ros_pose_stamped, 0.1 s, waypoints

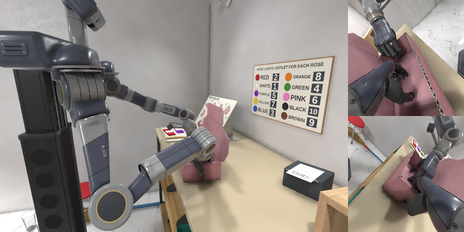R 460 -118 29, 25 6 -97, 7 99 8, 10, tips 15 37 122, 21 62 124, 4 62 124, -13 62 121, -27 62 108. L 477 20 18, 9 0 -100, -4 100 -1, 47, tips 14 -16 125, 21 -77 126, 4 -78 125, -13 -78 121, -27 -80 109. Base. Camera 229 -733 414, 19 96 -21, 98 -20 -2
right_pose: {position: {x: 0.4597, y: -0.1184, z: 0.0294}, orientation: {x: 0.038, y: 0.991, z: 0.035, w: 0.122}}
right_gripper: {position: 0.0101}
right_thumb: {thumb_x: 0.0151, thumb_y: 0.0371, thumb_z: 0.1225}
right_index: {index_x: 0.0209, index_y: 0.0623, index_z: 0.1243}
right_middle: {middle_x: 0.0043, middle_y: 0.0621, middle_z: 0.1241}
right_ring: {ring_x: -0.0125, ring_y: 0.0617, ring_z: 0.1206}
right_little: {little_x: -0.0271, little_y: 0.0618, little_z: 0.1083}
left_pose: {position: {x: 0.4775, y: 0.0198, z: 0.0181}, orientation: {x: -0.021, y: 0.999, z: -0.003, w: 0.044}}
left_gripper: {position: 0.0467}
left_thumb: {thumb_x: 0.0144, thumb_y: -0.0159, thumb_z: 0.1247}
left_index: {index_x: 0.0210, index_y: -0.0775, index_z: 0.1256}
left_middle: {middle_x: 0.0038, middle_y: -0.0776, middle_z: 0.1252}
left_ring: {ring_x: -0.0125, ring_y: -0.0779, ring_z: 0.1213}
left_little: {little_x: -0.0275, little_y: -0.0801, little_z: 0.1092}
base: {forward: 0.0000, left: 0.0000, turn_left: 0.000}

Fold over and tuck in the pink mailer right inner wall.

right_pose: {position: {x: 0.4691, y: -0.1206, z: 0.0363}, orientation: {x: 0.029, y: 0.975, z: 0.050, w: 0.213}}
right_gripper: {position: 0.0000}
right_thumb: {thumb_x: 0.0150, thumb_y: 0.0407, thumb_z: 0.1210}
right_index: {index_x: 0.0207, index_y: 0.0608, index_z: 0.1238}
right_middle: {middle_x: 0.0045, middle_y: 0.0608, middle_z: 0.1240}
right_ring: {ring_x: -0.0124, ring_y: 0.0611, ring_z: 0.1203}
right_little: {little_x: -0.0266, little_y: 0.0613, little_z: 0.1082}
left_pose: {position: {x: 0.4773, y: 0.0236, z: 0.0033}, orientation: {x: -0.020, y: 0.999, z: 0.004, w: 0.049}}
left_gripper: {position: 0.0574}
left_thumb: {thumb_x: 0.0154, thumb_y: -0.0099, thumb_z: 0.1245}
left_index: {index_x: 0.0211, index_y: -0.0851, index_z: 0.1260}
left_middle: {middle_x: 0.0038, middle_y: -0.0778, middle_z: 0.1252}
left_ring: {ring_x: -0.0125, ring_y: -0.0789, ring_z: 0.1219}
left_little: {little_x: -0.0277, little_y: -0.0801, little_z: 0.1095}
base: {forward: 0.0000, left: -0.0003, turn_left: -0.002}
